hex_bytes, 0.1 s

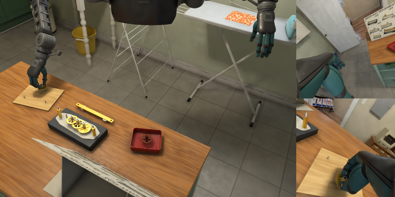R -520 853 1006, 1 100 0, -52 0 -85, 15, tips 15 32 124, 24 62 125, 7 62 125, -10 40 66. L 452 528 895, 0 100 0, 3 0 100, 96, tips 15 12 123, 21 -106 124, 4 -106 125, -13 -107 122. Base. Camera 906, 2 68 73, 100 -3 0

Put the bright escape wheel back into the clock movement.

800800800800800800D6E80081A7FE8007EC8038007DC7FF800800800800800800800800800000800800800800800800800800800800800800800800800
